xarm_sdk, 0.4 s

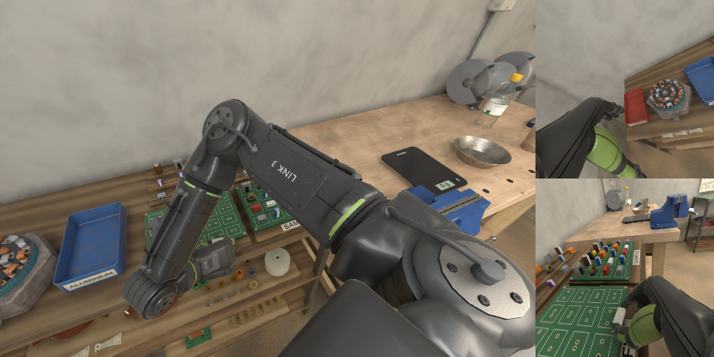R 411 -174 21, 62 -33 -71, -47 -88 0, 15, tips 17 26 125, 16 67 125, 7 44 66, -10 41 59, -21 41 53. L 461 372 329, 0 0 -100, -100 0 0, 96, tips 15 12 123, 21 -106 124, 4 -106 125, -13 -107 122, -28 -104 102. Base. Head -42 43. Camera 84 -52 553, 54 -48 -69, -66 -75 0
right.set_servo_cartesian([411.1, -173.7, 20.9, -179.8, -44.6, -28.0])
right.set_gripper_position(130)
right.move_thumb(16.7, 25.8, 124.5)
right.move_index(15.6, 66.8, 125.2)
right.move_middle(6.7, 44.2, 65.6)
right.move_ring(-9.6, 40.9, 59.0)
right.move_little(-21.4, 40.5, 53.4)
left.set_servo_cartesian([461.2, 371.9, 329.4, 179.9, -0.1, -90.0])
left.set_gripper_position(850)
left.move_thumb(15.0, 12.0, 123.1)
left.move_index(21.1, -105.7, 124.2)
left.move_middle(4.0, -106.2, 125.3)
left.move_ring(-12.6, -106.9, 121.5)
left.move_little(-28.1, -104.4, 102.2)
base.move(0.0, 0.0, 0.0)
head.move(-41.5, 43.3)

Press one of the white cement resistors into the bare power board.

right.set_servo_cartesian([411.9, -173.4, 48.2, -180.0, -44.6, -28.3])
right.set_gripper_position(0)
right.move_thumb(15.7, 31.7, 123.4)
right.move_index(16.3, 61.1, 123.9)
right.move_middle(6.7, 44.1, 66.1)
right.move_ring(-10.6, 41.9, 58.0)
right.move_little(-20.9, 39.9, 53.6)
base.move(-0.2, 0.0, 0.0)
